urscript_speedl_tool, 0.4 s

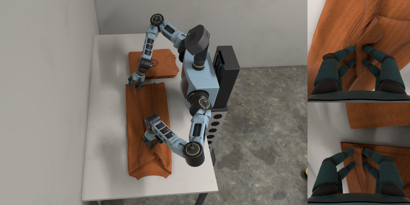R -97 1464 1263, -33 94 -3, 94 33 8, 19, tips 19 -19 131, 19 16 131, -19 17 130, -19 -16 131. L 31 1456 820, 2 100 -1, -81 1 -58, 20, tips 19 20 131, 19 -16 131, -19 -16 131, -19 17 130. Base. Camera 1492, 2 79 61, 100 -3 0

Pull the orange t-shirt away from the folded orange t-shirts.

speedl(in_tool([-0.001, 0.026, -0.002, -0.32, 0.00, 0.00]), a=5) # right
rq_move(163) # right
set_thumb([0.000, 0.001, 0.001]) # right
set_index([0.000, -0.002, 0.000]) # right
set_middle([0.000, -0.001, 0.001]) # right
set_ring([0.000, 0.004, 0.000]) # right
speedl(in_tool([0.027, -0.017, 0.000, 0.07, 0.13, 0.00]), a=5) # left
rq_move(162) # left
set_thumb([-0.001, -0.001, 0.001]) # left
set_index([0.000, 0.002, 0.001]) # left
set_middle([0.000, 0.005, 0.000]) # left
set_ring([0.000, -0.002, 0.001]) # left
set_base([0.000, 0.000, 0.000])
